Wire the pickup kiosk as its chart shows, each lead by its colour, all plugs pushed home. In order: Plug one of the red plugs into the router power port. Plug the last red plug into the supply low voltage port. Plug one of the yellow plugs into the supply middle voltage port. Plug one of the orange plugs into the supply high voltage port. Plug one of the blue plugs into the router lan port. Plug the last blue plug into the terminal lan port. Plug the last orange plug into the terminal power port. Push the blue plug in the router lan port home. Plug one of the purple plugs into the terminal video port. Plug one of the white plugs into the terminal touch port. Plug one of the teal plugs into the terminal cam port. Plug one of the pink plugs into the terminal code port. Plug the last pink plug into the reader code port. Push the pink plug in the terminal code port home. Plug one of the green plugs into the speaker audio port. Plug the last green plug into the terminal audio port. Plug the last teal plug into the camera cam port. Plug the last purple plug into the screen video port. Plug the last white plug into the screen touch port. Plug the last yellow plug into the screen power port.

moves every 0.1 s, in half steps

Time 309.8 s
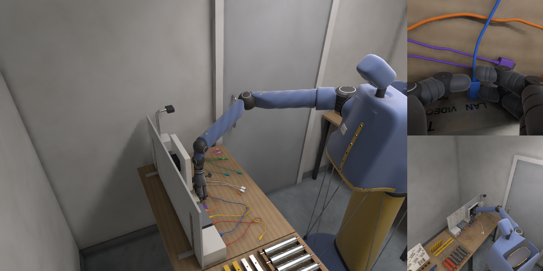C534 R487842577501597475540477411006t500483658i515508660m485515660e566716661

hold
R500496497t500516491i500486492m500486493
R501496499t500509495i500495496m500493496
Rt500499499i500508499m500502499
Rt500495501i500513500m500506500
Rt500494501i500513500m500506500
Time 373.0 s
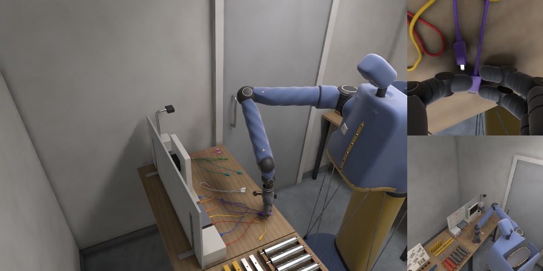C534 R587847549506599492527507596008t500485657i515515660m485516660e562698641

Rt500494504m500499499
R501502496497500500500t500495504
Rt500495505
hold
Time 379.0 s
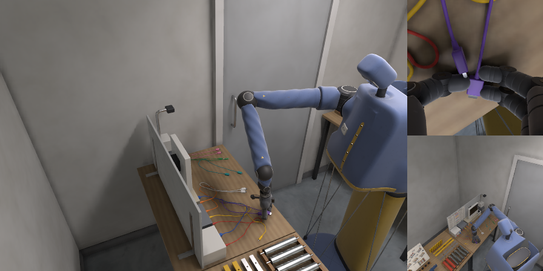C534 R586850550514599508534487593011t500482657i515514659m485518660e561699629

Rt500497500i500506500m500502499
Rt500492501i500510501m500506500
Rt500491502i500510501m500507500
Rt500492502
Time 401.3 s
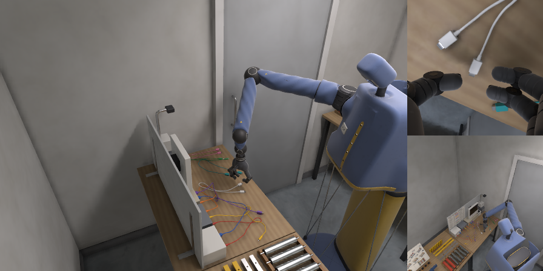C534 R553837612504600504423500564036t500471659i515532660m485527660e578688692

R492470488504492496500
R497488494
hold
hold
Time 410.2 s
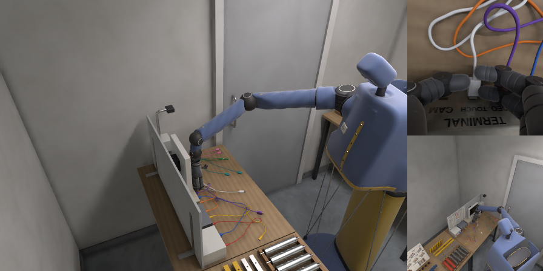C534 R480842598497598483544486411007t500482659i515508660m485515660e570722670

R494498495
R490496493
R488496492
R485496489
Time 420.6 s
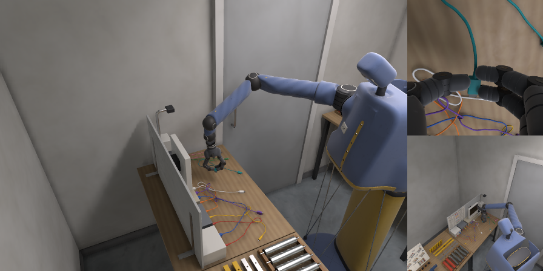C534 R512828627513599489599488506008t500482659i515509659m485515660e581701699

R466496475500562503500
R466498475500562503500
R465496473500560503500e495520490
R465500476499560501500
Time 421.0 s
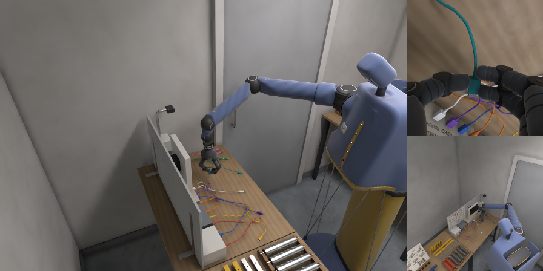C534 R503829622506599485591488461008t500482659i515509659m485515660e581705698

R464502475499560501500
R462506473499560501500
R458508472500560503500
R453514471501558501500
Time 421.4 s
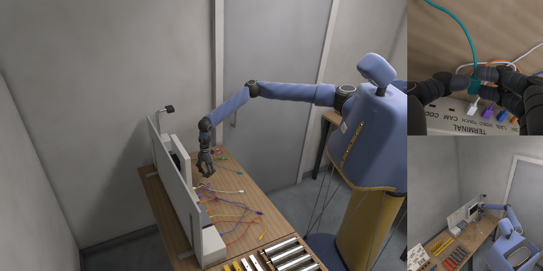C534 R494831617499599484565489425008t500482659i515509659m485515660e579711694

R451520471501554501500
R446530470500540503500
R441538470500522503500
R451534474500508503500
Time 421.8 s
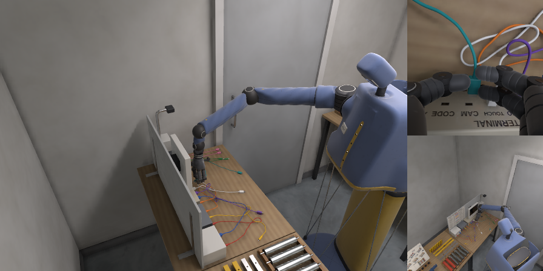C534 R482838611495599484544488411008t500482659i515509659m485515660e574718683

R467524483500502503500e481514450
R486510492
hold
hold
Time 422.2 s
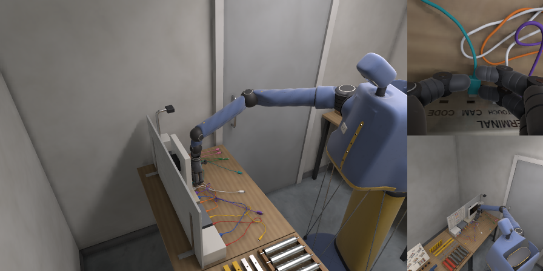C534 R478841609494599484544489411008t500482659i515509659m485515660e572719677

hold
hold
R497498497
R493498496501498499500
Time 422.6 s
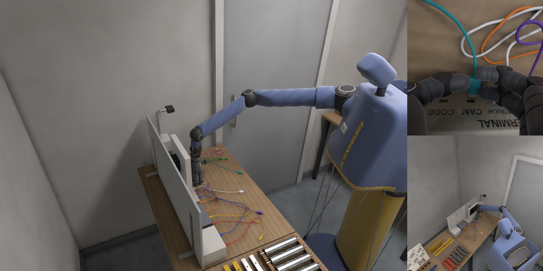C534 R478841609494599485545489411008t500482659i515509659m485515660e572720677

R490496496500498497500
R490496496500498497500
R491498498
R493498493
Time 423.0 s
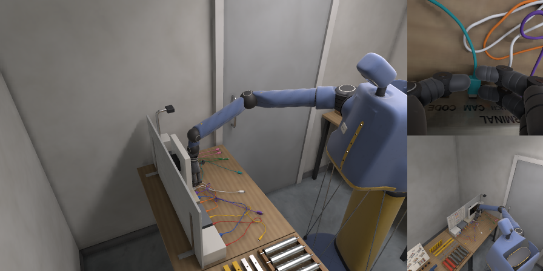C534 R475841609496599484545488412008t500482659i515509659m485515660e570720672

R493498493
R494496495
R491494495
R490494493
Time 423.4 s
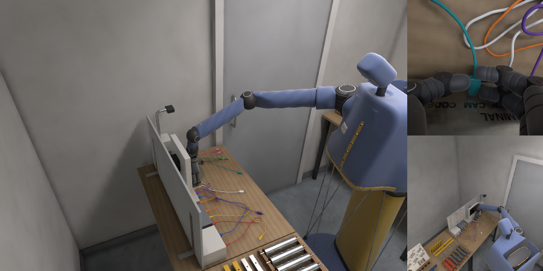C534 R474841608496599484545488412008t500482659i515509659m485515660e569720670

R486494492
R484494491
R484494491
R486494492
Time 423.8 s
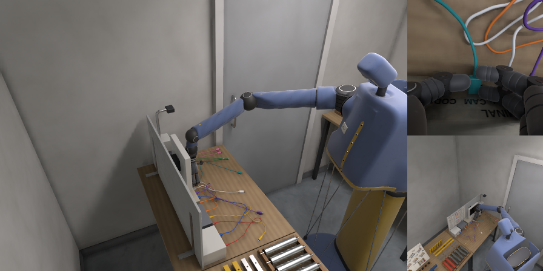C534 R473841608496599485545488412008t500482659i515510660m485516660e569720667

R486494492t500517489i500486492m500484492
R501496499
hold
hold
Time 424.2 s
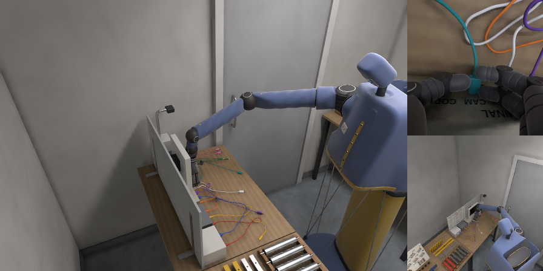C534 R473841608496599484545488412008t500482659i515510660m485515660e569720668

hold
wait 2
R501496499t500517490i500487493m500485493
R504496498t500510495i500495496m500492496
Rt500498500i500508499m500503499
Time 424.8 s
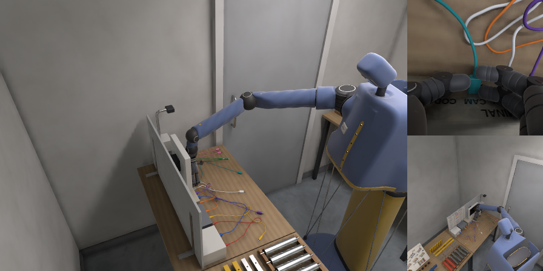C534 R473841608496599484545488412008t500482659i515510660m485515660e569720669

Rt500492502i500513500m500509500
Rt500491500i500515501m500509500
Ri500509501m500508500
Rm500503500
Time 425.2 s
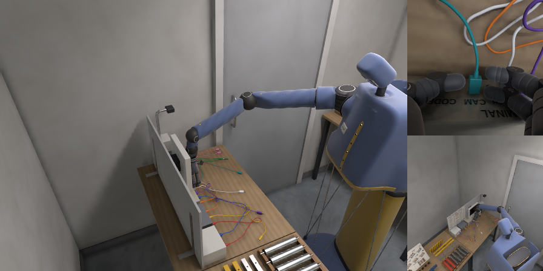C534 R473841608496599484545488412028t500474659i515524660m485525660e569720669

R503494500t500500499
R509478502m500499500
R522464512t500501500
R554458533
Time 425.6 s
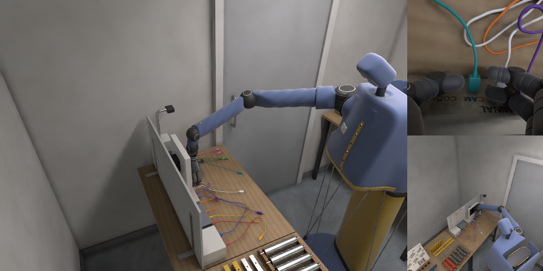C534 R475838609496599485545488412028t500474658i515525660m485525660e570718673

R586462554
R598464574503502500500
R594468581504504501500e557482609
R583466587507504501500e555476597
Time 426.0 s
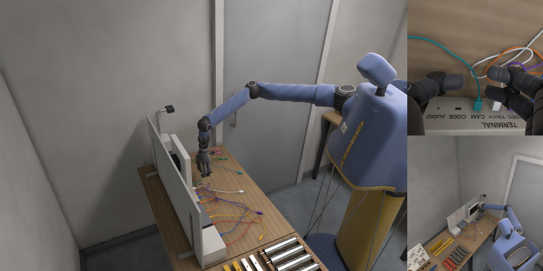C534 R493830623493599487544491411028t500474658i515525660m485525660e582713698

R573464595508506500500e557474588
R566462599508506500500e557478583
R564460599507506501500e560476580
R561464597507504501500
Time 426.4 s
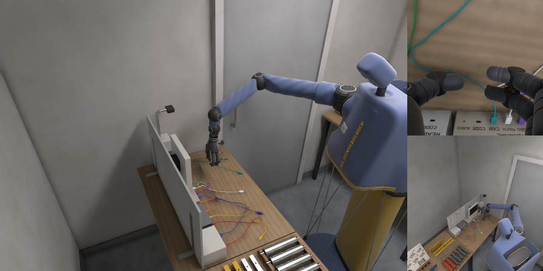C534 R506824642491599492541497409028t500474658i515525660m485525660e595708718

R552460586506504500500
R539474561
R523482537
R511492515501500499500
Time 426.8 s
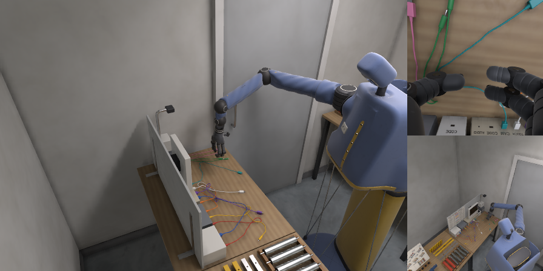C534 R516817659490599495539499408028t500474658i515525660m485525660e606704729

hold
R501496499
hold
R503496500
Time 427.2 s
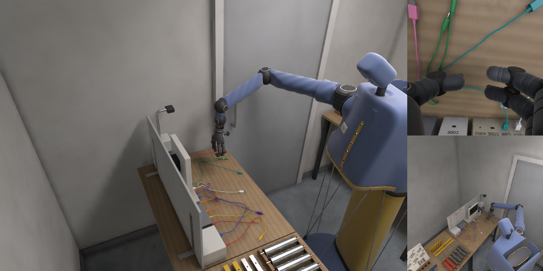C534 R516817659491599496539500408028t500474658i515525660m485525660e606704729

hold
R501496499
Re499504499
R503494497e500510500
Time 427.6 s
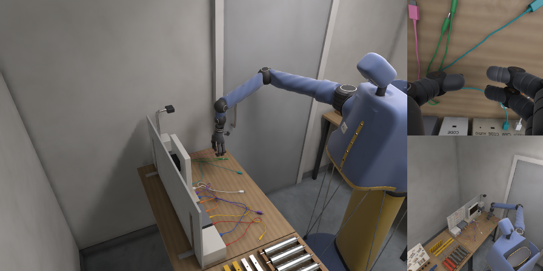C534 R516817660491599496539500408028t500474658i515525660m485525660e606704729

Re499516501
Re501522501
Re501526501
R501496499e499522501
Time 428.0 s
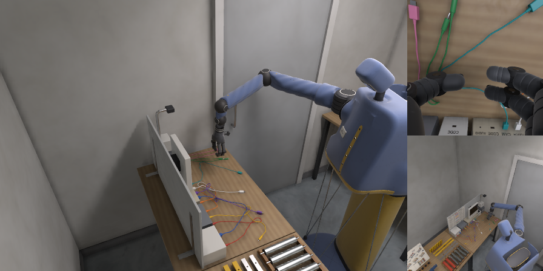C534 R516817660491599496539500408028t500474658i515525660m485525660e607708730

Re499522501
Re500522500
hold
R503498497
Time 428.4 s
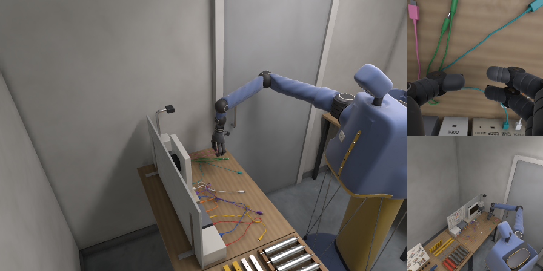C534 R516817660491599496539500408028t500474658i515525660m485525660e607711730

hold
Re499510499
hold
hold
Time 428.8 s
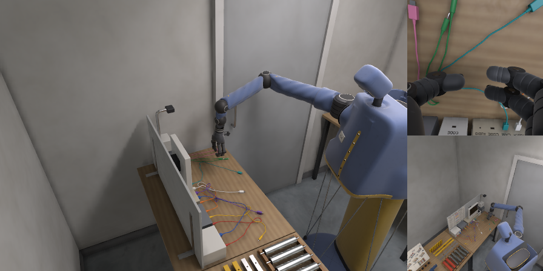C534 R516817659491600496539500408028t500474658i515525660m485525660e607712730

hold
R503498500
R504498501 B500501500
R507496507 B501503501
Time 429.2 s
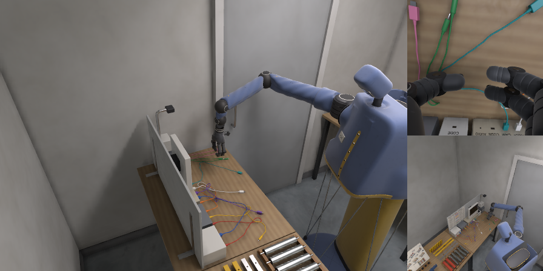C534 R516817660491600496539500408028t500474658i515525660m485525660e607712730

R509496511 B502504502
R509496514501502501500 B503505502
R511498518 B504506502
R514498523 B504508503
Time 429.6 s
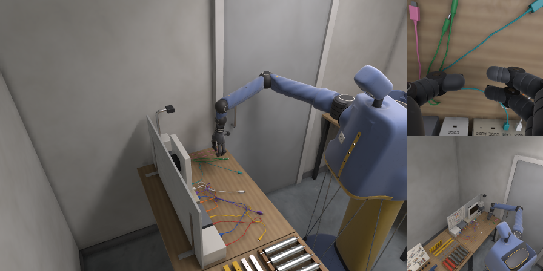C534 R516817660490599496539500408028t500474658i515525660m485525660e608712730

R515496528500502500500 B504509504
R517496529 B505510504
R517496532 B506511504
R518498536500502500500 B507512504
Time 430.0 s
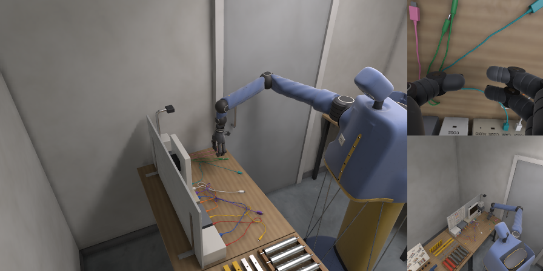C534 R516817660490599496539500408028t500474658i515525660m485525660e609712728

R520496537 B507512505
R520496540500502500500 B507513506
R522496542500502500500 B507514506
R523496543501502499500 B507514505
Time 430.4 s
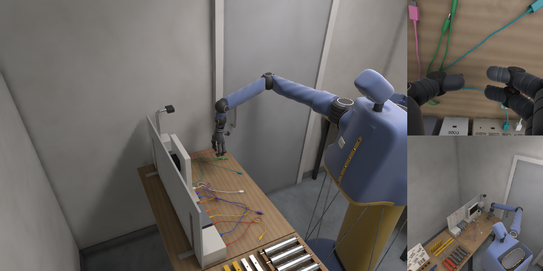C534 R516817660491599496539500408028t500474658i515525660m485525660e611713726

R523496543501502499500 B508515506
R523498546500504500500e535496524 B508515506
R523498546 B508515506
R525496547500502500500 B508515506
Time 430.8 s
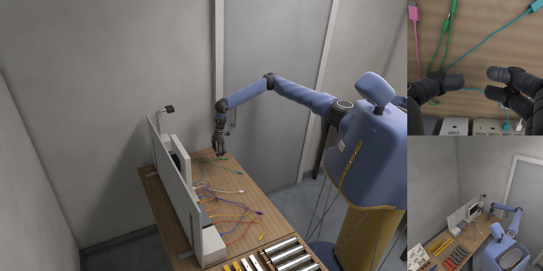C534 R516817660491599496539500408028t500474658i515525660m485525660e613712723

R524496544500502500500 B508515506
R523496543 B508514506
R523498543500502500500 B508514506
R522498542 B507514505
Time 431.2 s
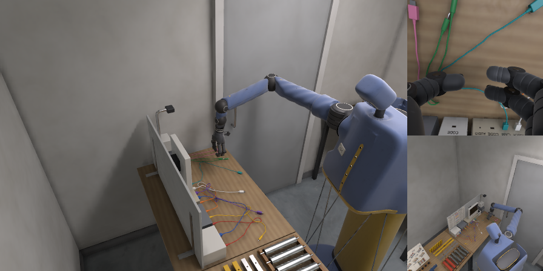C534 R516817660491599496539500408028t500474658i515525660m485525660e615713719

R521498539500502500500 B507513505
R521496536500504500500 B506512505
R517496535 B506512505
R517496532 B506511504
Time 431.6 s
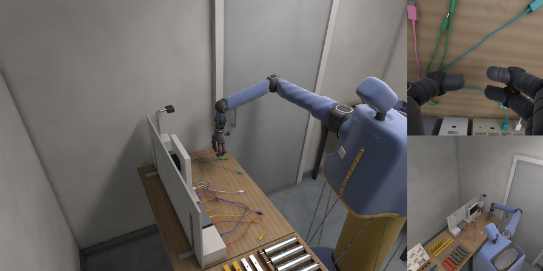C534 R516817660491599496539500408028t500474658i515525660m485525660e617713716

R515496528 B505510503
R515498525500502500500 B504508503
R514496521 B504507503
R511496518 B504506503
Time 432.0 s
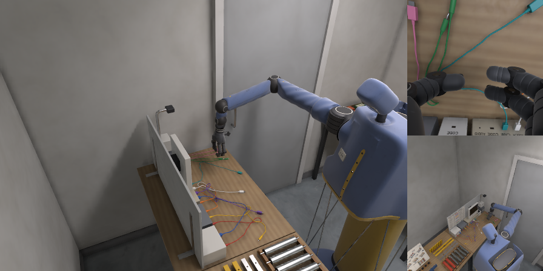C534 R517817660491599496539499408028t500474658i515525660m485525660e619713714

R508496512 B503505502
R506496508 B502504501
R506496505
hold
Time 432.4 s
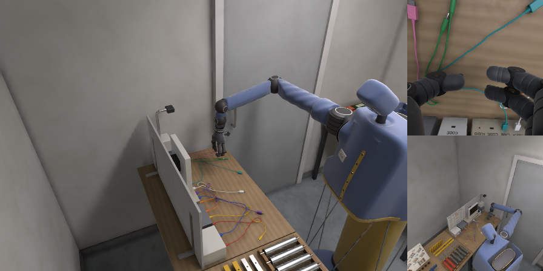C534 R516817660491599496539500408028t500474658i515525660m485525660e619713713

hold
hold
hold
hold
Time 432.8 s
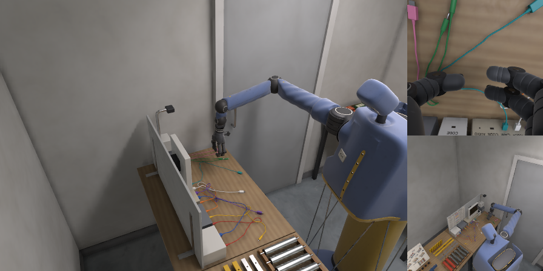C534 R516817660491599496539500408028t500474658i515525660m485525660e619713713

R503502514500504500500t500501500i500499500
R506508532500510500500t500503499i500498499m500498499
R507512539499530501500t500501500i500499500m500499500
R506510535497552500500
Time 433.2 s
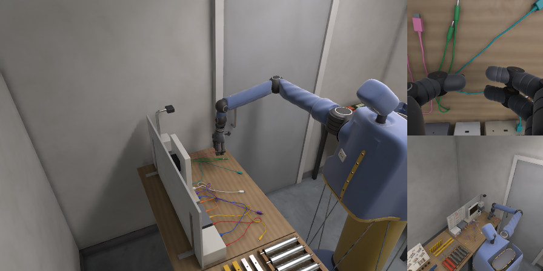C534 R517819666490599496524499403025t500476658i515523660m485524659e622714714

R507508531497564500500t500499501m500500501
R507508528497566500500
R505506527499566501500
R504506525499566501500
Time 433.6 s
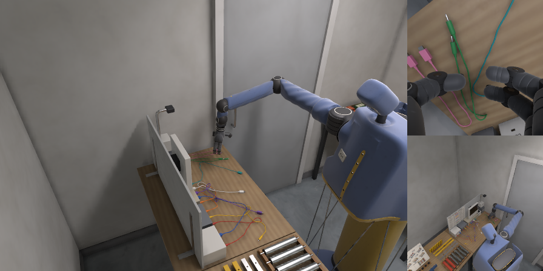C534 R518822673489599499475497403026t500475659i515524660m485524660e625715715

R504506522497566500500
R504506522497566500500e501500501
R505504521499566501500e500498500
R505504521500566503500
